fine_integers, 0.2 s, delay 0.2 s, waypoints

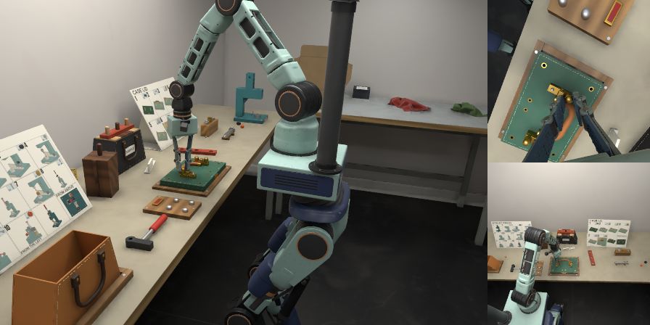R 457 -111 77, -1 1 -100, 71 70 0, 20. Base. Camera -178 1207 638, 27 -90 -35, -95 -30 4
45655,-11108,7702,-12052,-28925,-79,1975,0,0,0

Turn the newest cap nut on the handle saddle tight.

45642,-11063,7705,-13891,-28139,-133,1272,27,4,1
